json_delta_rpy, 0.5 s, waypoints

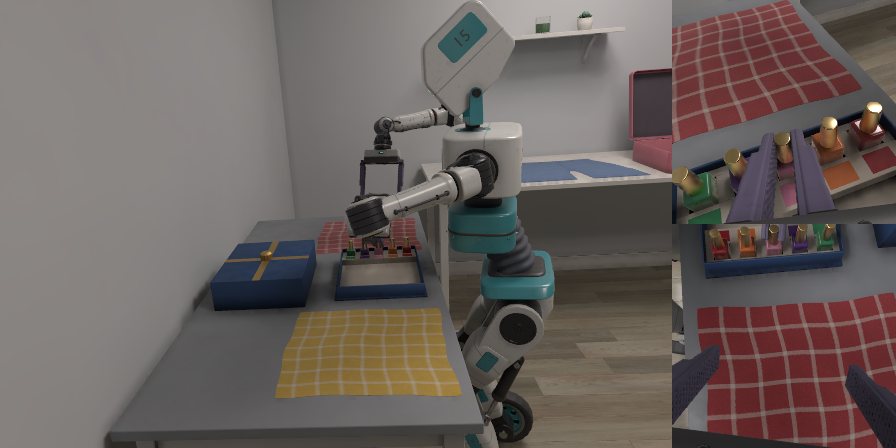R 420 -245 176, 0 39 -92, 100 0 0, 128. L 380 -23 69, 3 -80 -60, -100 -3 0, 15. Base. Camera -50 1553 648, 33 -90 -29, -94 -32 -8

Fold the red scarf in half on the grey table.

{"right": {"position": {"x": 3.4, "y": -6.7, "z": -0.9}, "rotation": {"roll": -1.0, "pitch": 0.0, "yaw": 0.5}, "grip": 0.69}, "left": {"position": {"x": 0.0, "y": 0.0, "z": 5.9}, "grip": 0.21}}
